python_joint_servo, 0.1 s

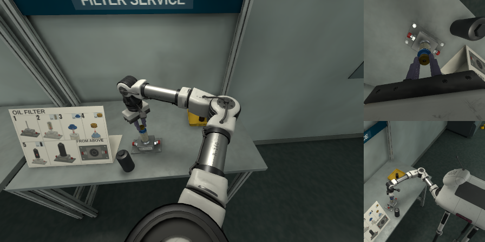R joints 33 95 -88 100 -85 92 -158, 731 152 166, -1 -1 -100, -70 71 0, 24. Torso joints 664. Base. Head -5 44. Camera 251 -7 659, 71 -6 -70, -9 -100 0
arm.servo_j([0.568, 1.657, -1.530, 1.740, -1.479, 1.610, -2.749])
arm.gripper.move(0.024)
torso.move(0.664)
base.move(0.000, 0.000, 0.000)
head.move(-0.088, 0.775)

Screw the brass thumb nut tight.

arm.servo_j([0.569, 1.662, -1.534, 1.739, -1.472, 1.604, -2.568])
arm.gripper.move(0.000)
head.move(-0.086, 0.774)
